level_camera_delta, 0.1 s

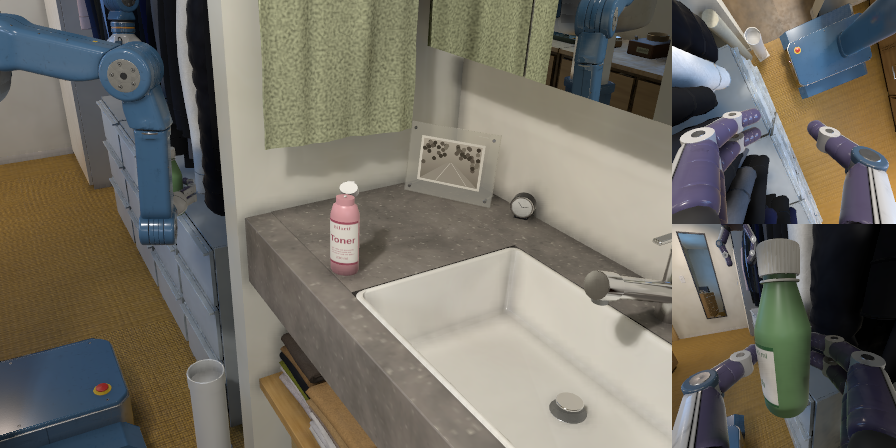R -389 630 1428, -12 5 99, 99 1 12, 48, tips 0 -33 145, 12 32 146, -12 32 146. L -556 484 1733, -1 98 -18, -100 -2 -5, 51, tips 0 35 145, 12 -33 146, -12 -33 146. Camera 1495, 0 45 89, 100 0 0

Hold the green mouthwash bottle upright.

R475510558499485500485t500532489i500474493m500474492 L500509506503549490504t500502500i500498500m500498500
